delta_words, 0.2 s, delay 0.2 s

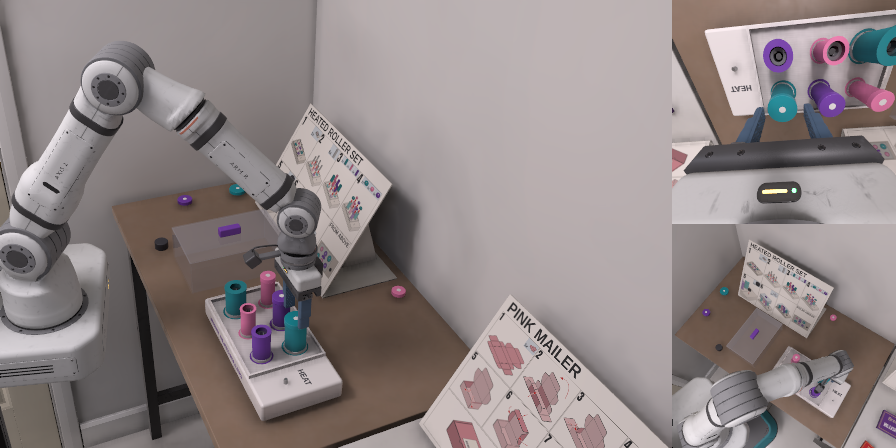R -25 952 1118, 0 100 0, -44 0 90, 56. Base. Camera 1085, 3 56 83, 100 -5 0

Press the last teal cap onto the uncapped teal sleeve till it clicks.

R left 20 up 40 away 70 tipaway 1 ccw 8 tipright 1 open 5 B500500500
